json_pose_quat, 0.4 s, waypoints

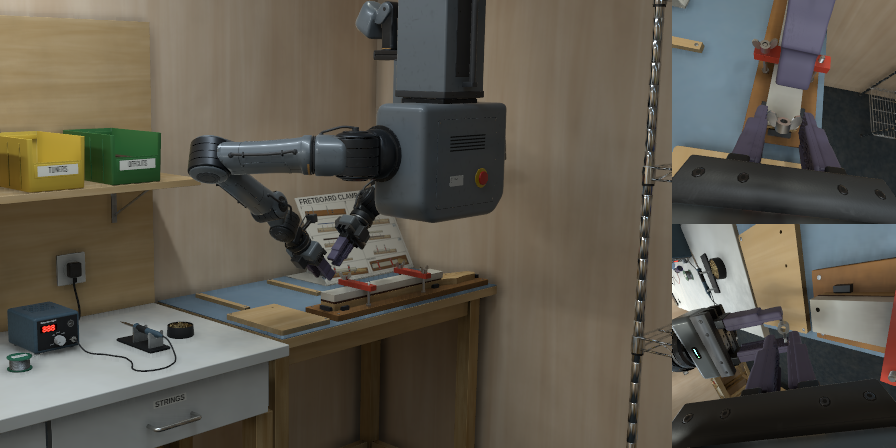R 385 -38 1057, 0 71 -71, 0 -71 -71, 14. L 384 7 1025, 2 -71 -71, -100 -1 -1, 38. Base. Camera -1492 1838 1588, 70 -70 -16, -71 -71 1
{"right": {"position": [0.385, -0.038, 1.057], "rotation": [0.382, -0.924, 0.000, -0.002], "gripper": 0.014}, "left": {"position": [0.384, 0.007, 1.025], "rotation": [0.266, 0.656, -0.651, 0.276], "gripper": 0.038}, "base": [0.000, 0.000, 0.000]}

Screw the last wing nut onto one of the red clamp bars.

{"right": {"position": [0.385, -0.009, 1.029], "rotation": [0.379, -0.926, 0.002, 0.001]}, "left": {"position": [0.384, 0.008, 1.025], "rotation": [0.266, 0.656, -0.650, 0.275], "gripper": 0.000}}
